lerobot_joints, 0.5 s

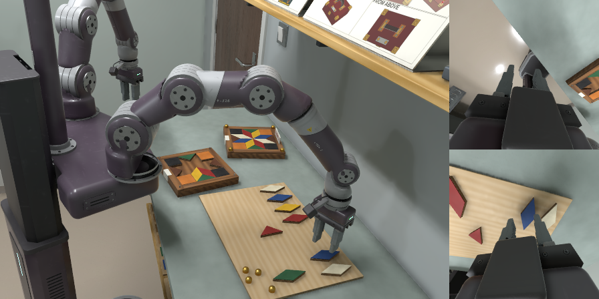R joints 42 49 24 64 1 43 -49, 429 -514 54, 0 1 -100, 11 -99 -1, 41. L joints 35 16 16 119 1 28 -19, 325 369 160, 1 0 -100, 30 -95 0, 42. Torso joints 773. Base. Camera -314 -972 756, 56 67 -48, 79 -61 6
{"right_j1.pos": 41.6, "right_j2.pos": 49.2, "right_j3.pos": 23.6, "right_j4.pos": 64.5, "right_j5.pos": 0.6, "right_j6.pos": 42.9, "right_j7.pos": -48.5, "right_grip.pos": 44, "left_j1.pos": 34.8, "left_j2.pos": 15.8, "left_j3.pos": 16.5, "left_j4.pos": 119.1, "left_j5.pos": 1.2, "left_j6.pos": 28.0, "left_j7.pos": -18.5, "left_grip.pos": 45, "t1.pos": 773.0, "forward.pos": 0.0, "left.pos": 0.0, "turn_left.pos": 0.0}

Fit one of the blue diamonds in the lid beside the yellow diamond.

{"right_j1.pos": 42.1, "right_j2.pos": 52.3, "right_j3.pos": 23.1, "right_j4.pos": 61.9, "right_j5.pos": 0.1, "right_j6.pos": 42.5, "right_j7.pos": -47.0, "right_grip.pos": 44, "left_j1.pos": 34.8, "left_j2.pos": 15.8, "left_j3.pos": 16.5, "left_j4.pos": 119.1, "left_j5.pos": 1.1, "left_j6.pos": 27.9, "left_j7.pos": -18.4, "left_grip.pos": 45, "t1.pos": 773.0, "forward.pos": -0.1, "left.pos": 0.2, "turn_left.pos": 0.0}
